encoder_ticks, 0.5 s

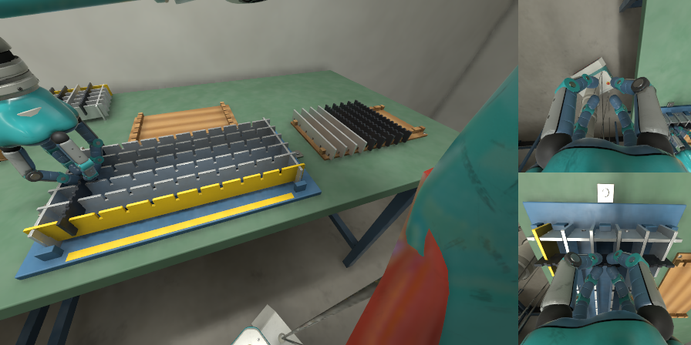R joints 74 13 -72 66 -106 85 -44, 482 -3 64, 0 -1 -100, 35 -94 1, 13, tips 0 -14 122, 13 0 122, 0 13 123, -13 0 122. L joints 86 87 -95 120 -84 69 61, 381 373 165, 0 0 -100, 97 24 0, 27, tips 0 20 123, 20 0 123, 0 -20 123, -20 0 123. Torso joints 531. Base. Head -44 44. Camera 135 -57 269, 52 -50 -69, -70 -72 0
2893,2196,1228,2802,841,3013,1545,13,0,-14,122,13,0,122,0,13,123,-13,0,122,3021,3042,964,3409,1087,2836,2742,27,0,20,123,20,0,123,0,-20,123,-20,0,123,531,0,0,2048,1546,2548

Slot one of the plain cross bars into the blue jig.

2888,2282,1240,2929,857,3042,1583,20,0,-17,123,16,0,123,0,16,123,-16,0,123,3022,3041,965,3409,1087,2837,2744,28,0,21,123,20,0,123,0,-20,123,-20,0,124,531,0,0,2048,1547,2548
